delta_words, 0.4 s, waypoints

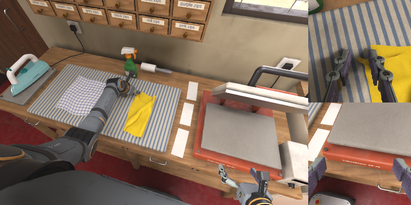R 305 620 121, 5 61 79, 99 4 -10, 106. L -114 734 579, 29 82 50, 87 0 -49, 31. Camera 1589, 0 83 56, 100 0 0

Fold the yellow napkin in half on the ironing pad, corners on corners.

R near 1 tipaway 0 L right 1 down 8 away 2 tipaway 0
